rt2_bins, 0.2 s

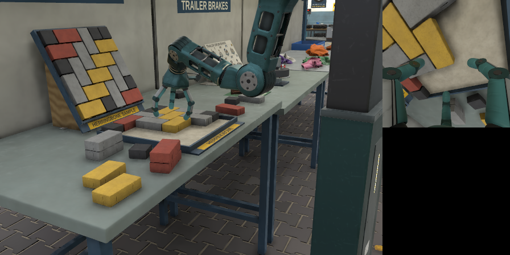R 495 -43 88, 19 3 -98, -64 77 -10, 98, tips 0 -58 152, 49 28 153, -50 29 153. Base. Camera -312 928 414, 57 -77 -29, -81 -59 -2

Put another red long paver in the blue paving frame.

0 107 160 129 125 134 137 85 128 128 128 128 128 128 128 128 128 128 128 128
